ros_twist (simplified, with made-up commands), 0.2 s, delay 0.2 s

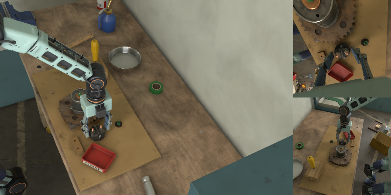R 481 -72 53, -1 0 -100, 100 1 -1, 70. Camera 225 -786 1125, 35 55 -76, 89 -46 8

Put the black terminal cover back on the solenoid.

twist: {linear: {x: -0.002, y: 0.000, z: 0.000}, angular: {x: 0.00, y: 0.00, z: 0.00}}
gripper: {position: 0.020}
